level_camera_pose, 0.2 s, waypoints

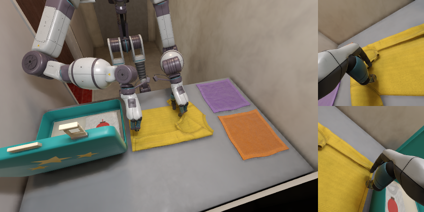R -109 622 407, -9 100 -2, 23 0 -97, 19, tips 21 31 153, 22 86 155, 9 54 93. L 115 650 518, 0 100 0, -52 0 85, 19, tips 21 -30 153, 23 -85 154, 9 -54 92. Base. Camera 690, 1 76 65, 100 -2 0
R473656352491600498523500403019t500500500i500500500m500500500 L529663379500600500448500585019t500500500i500500500m500500500 B500500500

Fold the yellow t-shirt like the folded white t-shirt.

R472656355491600498523500403019 L528660381500600500446500584019m500501500
